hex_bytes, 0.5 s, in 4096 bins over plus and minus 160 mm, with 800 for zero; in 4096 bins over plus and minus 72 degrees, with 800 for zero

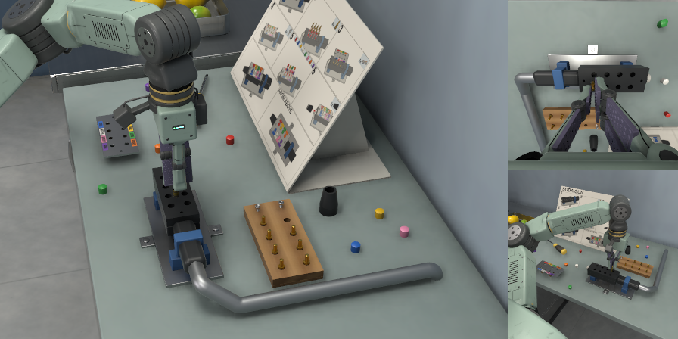R -114 785 1036, 1 100 1, -25 -1 97, 5. Camera 905, 0 60 80, 100 0 0

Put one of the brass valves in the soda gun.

84F800846800800800FFF
